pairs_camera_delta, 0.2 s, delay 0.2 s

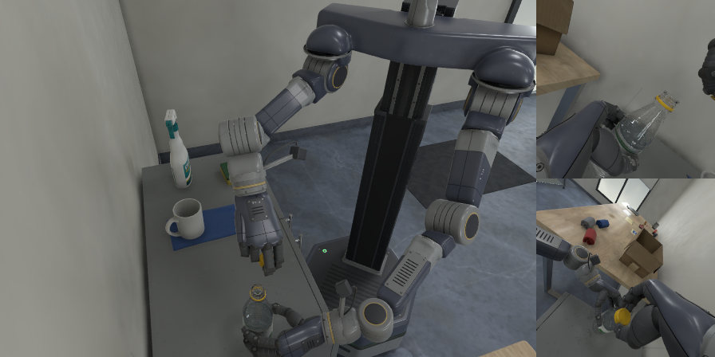R -1 151 687, 1 77 64, 28 62 -74, 26, tips 16 25 124, 24 65 126, 6 67 125, -10 42 59, -22 41 53. L -21 297 749, -77 -13 62, 58 -52 62, 55, tips 12 -10 124, 21 -80 126, 4 -80 126, -12 -81 122, -28 -75 109. Camera 811, -1 -77 -64

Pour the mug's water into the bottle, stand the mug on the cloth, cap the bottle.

R: position x=-17 y=+31 z=-25 rotation rx=-0.2 ry=-14.2 rz=-11.6 grip=-15 thumb thumb_x=+0 thumb_y=+6 thumb_z=-1 index index_x=+0 index_y=-3 index_z=-1 middle middle_x=+0 middle_y=-3 middle_z=-1 ring ring_x=+0 ring_y=+0 ring_z=+0 little little_x=+0 little_y=+0 little_z=+0 | L: position x=+1 y=+0 z=+0 grip=-15 thumb thumb_x=-2 thumb_y=-14 thumb_z=-1 index index_x=+0 index_y=+5 index_z=-1 middle middle_x=+0 middle_y=+9 middle_z=-1 ring ring_x=+0 ring_y=+1 ring_z=+0 little little_x=+0 little_y=+0 little_z=+0
